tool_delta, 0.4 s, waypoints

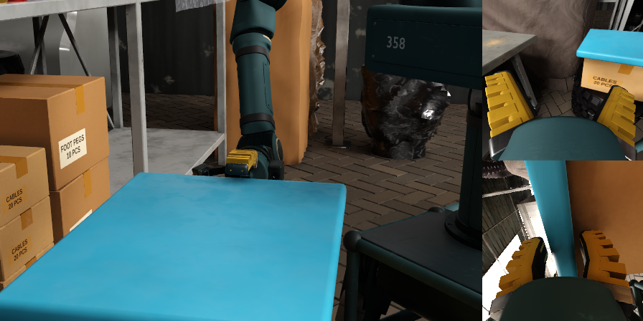R -6 311 919, -19 0 -98, 0 100 0, 44. L 353 213 486, -97 15 -19, -15 19 97, 87. Camera 886, 0 28 96, 100 0 0

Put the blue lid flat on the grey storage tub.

R501500524500500500499 L500500500500500500501
